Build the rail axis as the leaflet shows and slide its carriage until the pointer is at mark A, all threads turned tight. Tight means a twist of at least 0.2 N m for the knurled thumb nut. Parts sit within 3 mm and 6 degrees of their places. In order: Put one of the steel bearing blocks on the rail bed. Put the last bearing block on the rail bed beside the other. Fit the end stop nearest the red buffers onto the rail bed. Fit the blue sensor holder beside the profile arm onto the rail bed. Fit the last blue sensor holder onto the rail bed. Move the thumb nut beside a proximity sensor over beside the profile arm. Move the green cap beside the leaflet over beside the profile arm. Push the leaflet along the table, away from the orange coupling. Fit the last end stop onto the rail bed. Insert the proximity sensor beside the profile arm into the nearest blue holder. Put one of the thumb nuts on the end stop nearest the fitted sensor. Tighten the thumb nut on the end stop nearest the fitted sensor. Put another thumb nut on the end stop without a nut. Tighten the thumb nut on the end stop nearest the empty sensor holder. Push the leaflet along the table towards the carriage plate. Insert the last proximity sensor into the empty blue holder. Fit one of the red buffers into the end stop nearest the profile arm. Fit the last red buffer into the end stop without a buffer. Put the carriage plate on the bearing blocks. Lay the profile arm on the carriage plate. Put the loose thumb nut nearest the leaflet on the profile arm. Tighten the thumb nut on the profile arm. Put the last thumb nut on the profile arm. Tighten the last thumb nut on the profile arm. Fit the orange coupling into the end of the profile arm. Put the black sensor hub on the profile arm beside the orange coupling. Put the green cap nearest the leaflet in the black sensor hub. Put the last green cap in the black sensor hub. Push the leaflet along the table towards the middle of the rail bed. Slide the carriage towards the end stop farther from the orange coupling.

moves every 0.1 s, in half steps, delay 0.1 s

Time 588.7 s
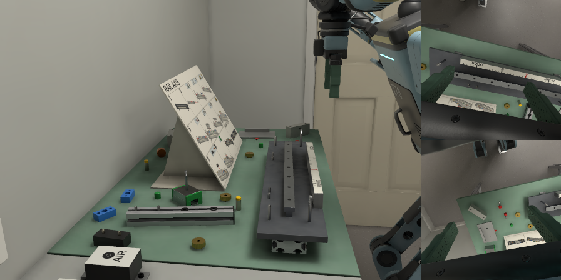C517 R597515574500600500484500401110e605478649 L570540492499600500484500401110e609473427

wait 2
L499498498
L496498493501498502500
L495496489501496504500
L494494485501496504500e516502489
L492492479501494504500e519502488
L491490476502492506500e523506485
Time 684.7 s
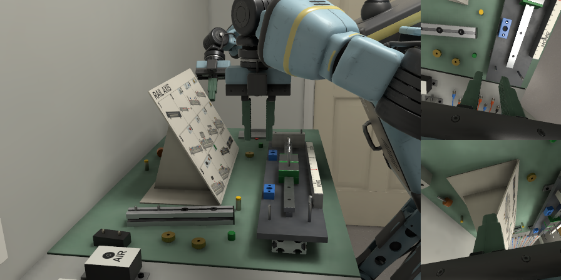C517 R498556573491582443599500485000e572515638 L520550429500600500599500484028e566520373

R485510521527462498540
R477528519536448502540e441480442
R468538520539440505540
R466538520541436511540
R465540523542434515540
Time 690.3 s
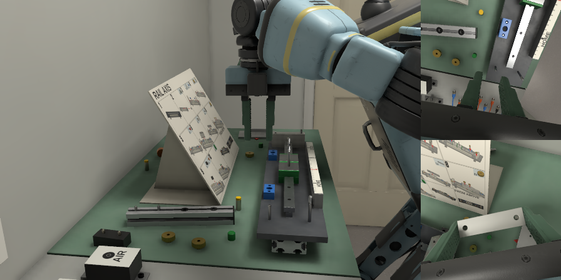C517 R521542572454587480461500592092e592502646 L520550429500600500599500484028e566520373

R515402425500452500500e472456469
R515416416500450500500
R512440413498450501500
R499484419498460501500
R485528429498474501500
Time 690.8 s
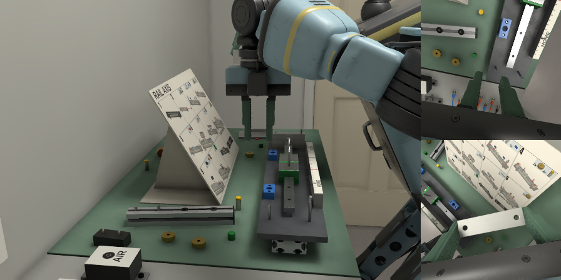C517 R525521551467587462425500566092e583492637 L520550429500600500599500484028e566521373

R474568439498488501500e449512467
R468592447500496500500e449518467
R467598451e449526469
R469594457e454528472
R476574467
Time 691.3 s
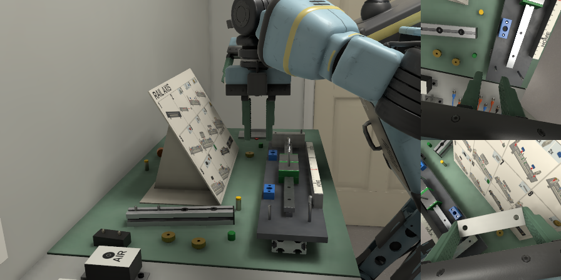C517 R517542535471587460420501559092e568495628 L520550429500600500599500484028e566520373

R483550478
R491526490
hold
hold
hold
B500501500
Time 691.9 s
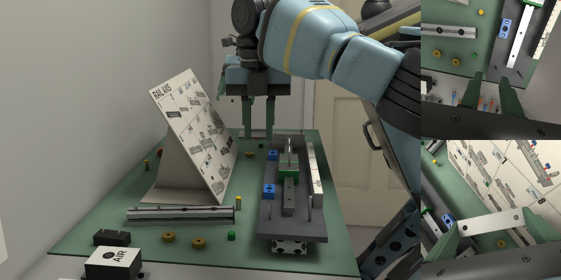C517 R514551531470587460420500560092e562500624 L520550429500600500599500484028e566520373

B499503500
B498507500
B497511500
B495515500
B494519500
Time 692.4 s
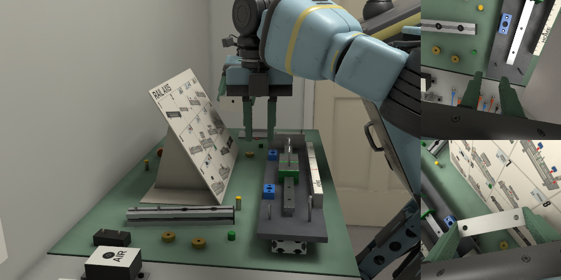C517 R514551528470587460420501560092e563500621 L520550426500600500599500484028e566520370

B493522500
B493525500
B492528500
B491530500
B490532500
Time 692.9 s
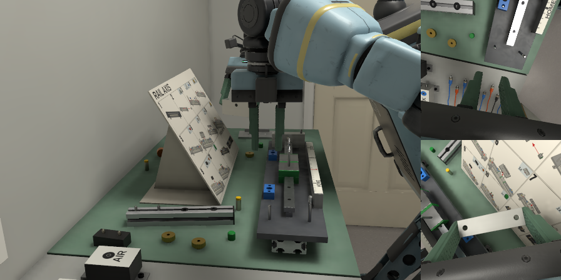C517 R516551514470587460420501560092e564500608 L522550412500600500599500484028e568520357

B490534500
B490536500
B489538500
B488539500
B488539500
